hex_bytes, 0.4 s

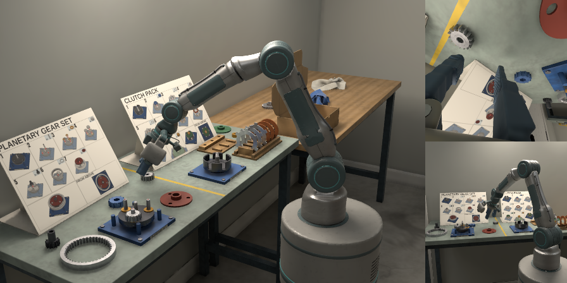R -261 763 1685, -50 86 -2, 2 -1 -100, 60. Base. Camera 838, -1 36 93, 100 2 0

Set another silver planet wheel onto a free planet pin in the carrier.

82754E8D68C381596253E800800800
